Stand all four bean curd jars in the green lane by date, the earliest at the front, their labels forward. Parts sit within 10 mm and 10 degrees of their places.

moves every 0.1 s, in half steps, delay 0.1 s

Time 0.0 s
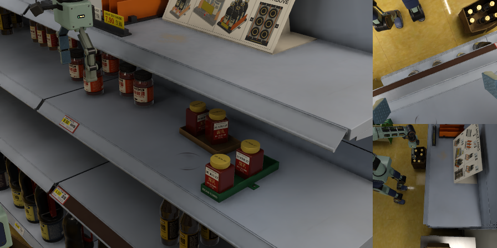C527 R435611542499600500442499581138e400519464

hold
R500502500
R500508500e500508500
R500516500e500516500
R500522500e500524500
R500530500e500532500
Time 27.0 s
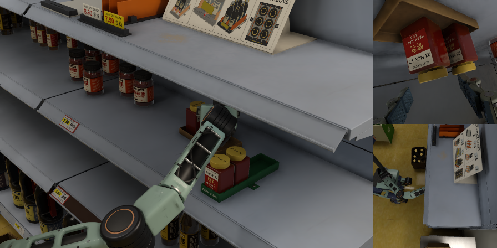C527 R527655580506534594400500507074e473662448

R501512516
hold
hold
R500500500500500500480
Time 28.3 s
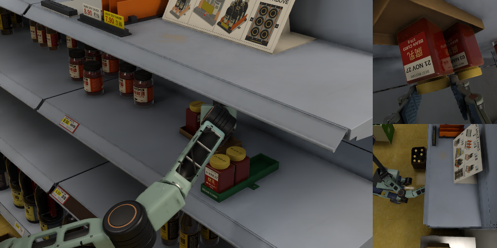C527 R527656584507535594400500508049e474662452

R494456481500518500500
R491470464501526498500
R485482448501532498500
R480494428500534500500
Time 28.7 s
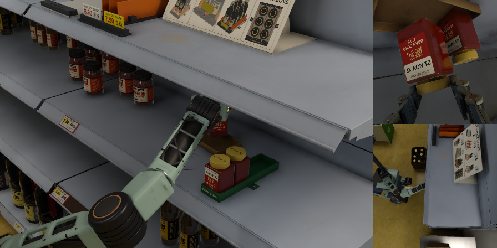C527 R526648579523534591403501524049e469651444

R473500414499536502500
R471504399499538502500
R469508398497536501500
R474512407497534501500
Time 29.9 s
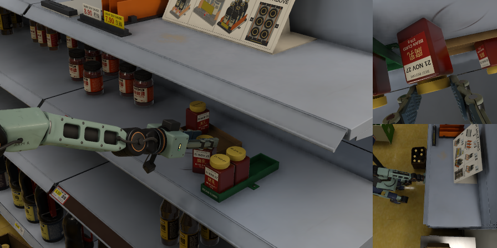C527 R515659545565534568428502569049e409603443

hold
R500500500500500500523
hold
hold
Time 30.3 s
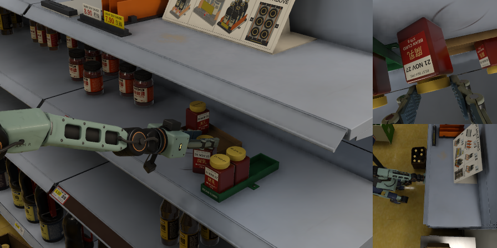C527 R515658545565534568427501569055e409603442

hold
hold
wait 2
R499498502500494500500
R500492500499488502500
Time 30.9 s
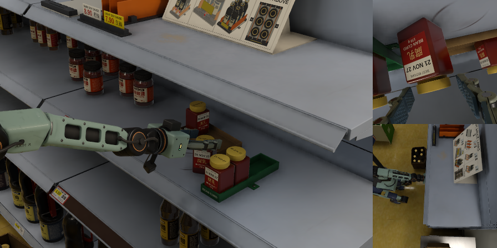C527 R515658545565534568427501569072e410603442

R504488497498482504500
R503486499496476503500
R503490499497470501500
R503496499497468501500
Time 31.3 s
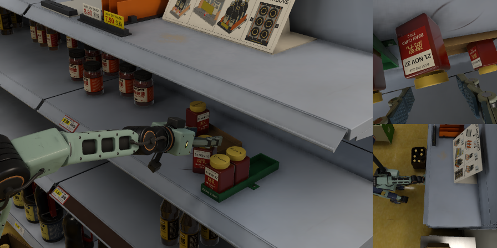C527 R516657545555537575419501559072e425613424

R503504499496468503500
R502510501496472503488
R502512501499478502500
R500512500499484502500
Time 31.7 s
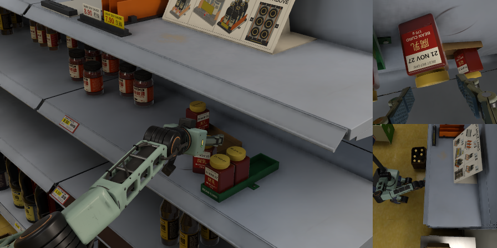C527 R516657544536540584408501539070e449639408

R500508500
R499502502500498500500
hold
R500500500500500500480
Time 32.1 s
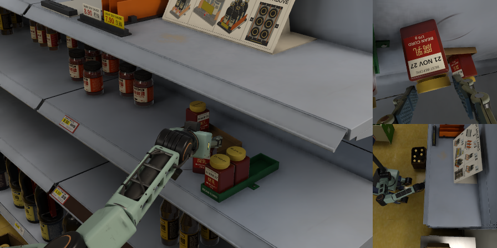C527 R516659544530541586405501532060e454647408

hold
hold
hold
hold
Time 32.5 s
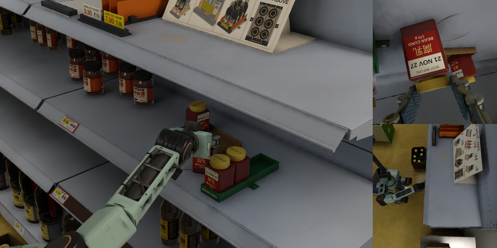C527 R516659544530541586405501532050e454647408

hold
hold
R507490504500502500500
R516480508500506500500
R538470518500516500500
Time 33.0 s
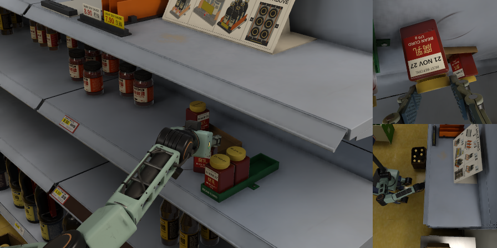C527 R518658545530541586406501533049e454646408

R558466526500524500500
R572466526501530498500
R577470515501534498500
R572474495501534498500
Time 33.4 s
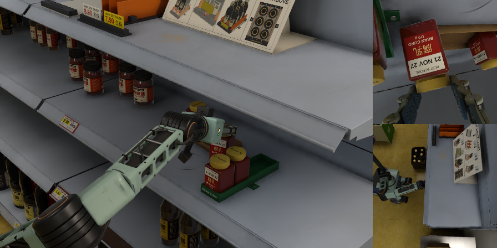C527 R530651550546541579413501550049e451635419

R563480475501532498500
R551494458501530498500
R541506449500528500500
R528512451500522500500
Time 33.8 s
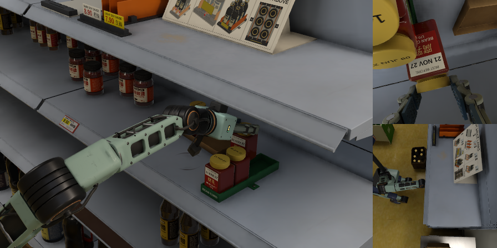C527 R543649544563540567427501568049e444623429

R516510463500516500500
R506508478
R502502492
hold
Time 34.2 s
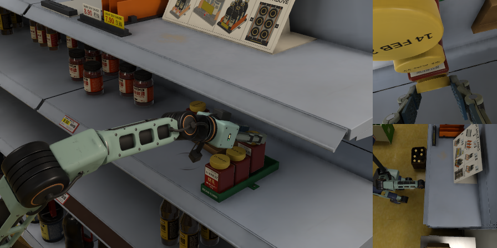C527 R546650537569540561433501575049e437617433

R500498500
hold
R498500499
R496504498
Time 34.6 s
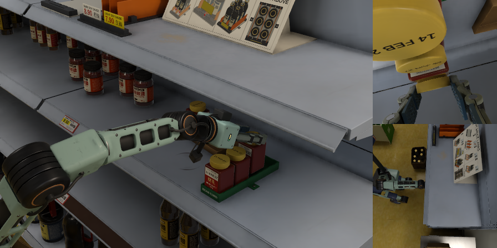C527 R546651537569540561433501575049e437617432

R496508498
R498508499
R498508499
R498508499
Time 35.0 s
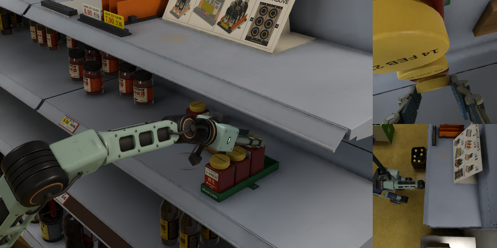C527 R546653537569540561433501575049e436616433

R498510499
R496510498500502500500
R497510496
R498508499
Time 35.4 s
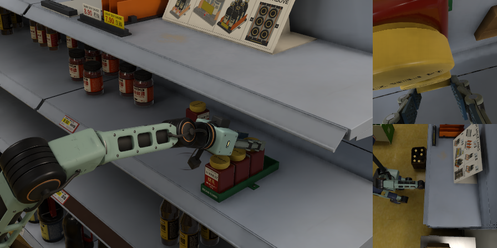C527 R546655537569540560434501575049e435615434

R498508499
R497504501
R498500499
hold
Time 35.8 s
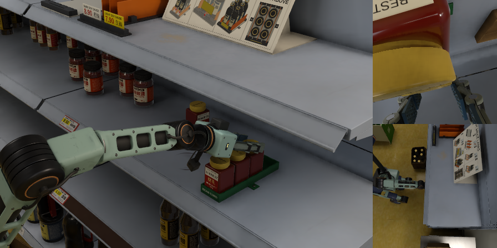C527 R545656537569540560434501575049e434615435

hold
R500502500500500500519
hold
hold
hold
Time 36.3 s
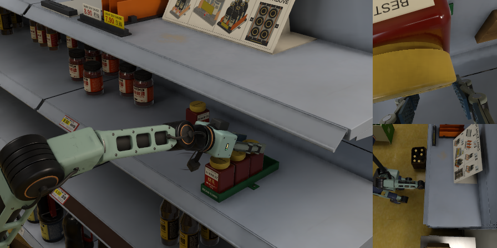C527 R545657537569540560434501575062e434614435

hold
hold
R500496500500498500500
R503484504500496500500
R503472508500494500500
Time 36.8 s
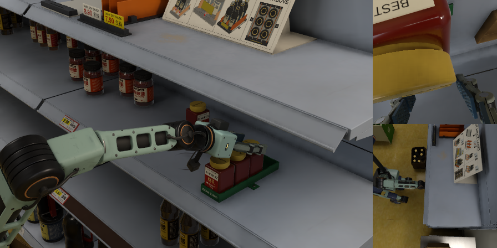C527 R545656537569540561434501575068e435615434

R494464522501488498500
R481466535503482499503
R464476551503474499500
R451486565504470497503
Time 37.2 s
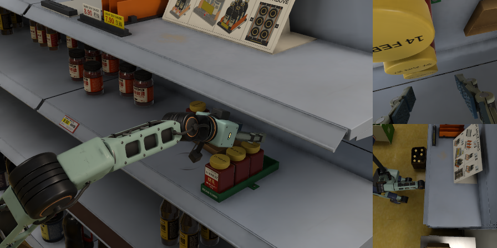C527 R544650541563539567427501569071e442621429

R442498574504468497500
R437504578504468497500
R439506579503468499500
R440506578503470499500
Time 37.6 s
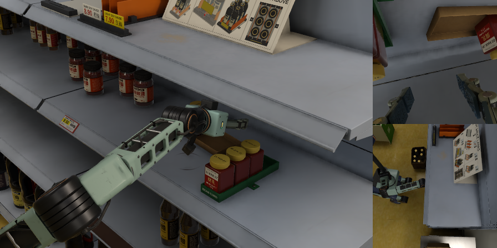C527 R532649557547537580414501550073e452631427

R441506576503470499500
R441506576504470500503
R446506574504470500500
R456506563503474499500
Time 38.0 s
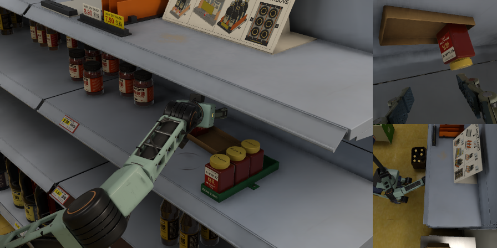C527 R518650574528536589404501529074e462642433

R469504545503482499500
R480502528503488499500
R490500511
hold
